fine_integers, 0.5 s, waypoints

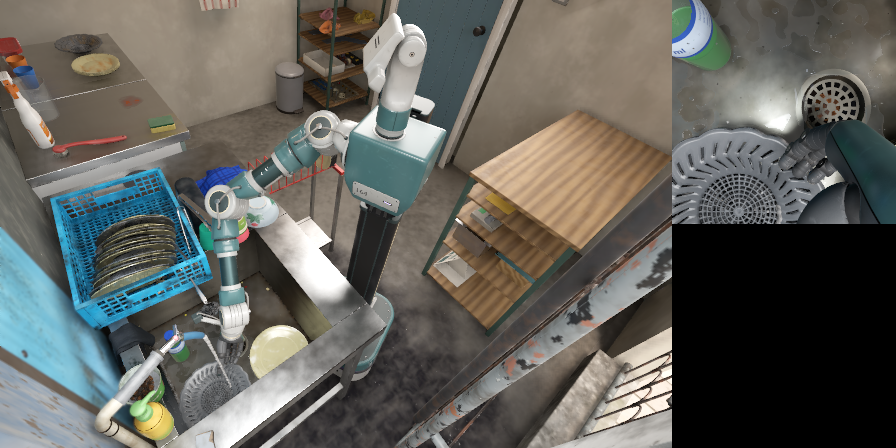R 554 -216 103, 70 25 -67, -53 -44 -72, 63, tips 15 11 124, 21 88 125, 4 89 125, -13 90 122, -25 51 106. Base. Camera 771 195 1251, -61 -26 -75, -48 87 9
55353,-21566,10312,-21267,11517,-7226,6295,1456,1060,12408,2101,8787,12517,380,8923,12526,-1261,9016,12182,-2459,5057,10599,0,0,0

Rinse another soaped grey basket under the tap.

55364,-21581,10302,-21223,11431,-7227,5861,1456,1360,12408,2101,8287,12517,380,8523,12526,-1261,8616,12181,-2758,8052,10998,16,7,3
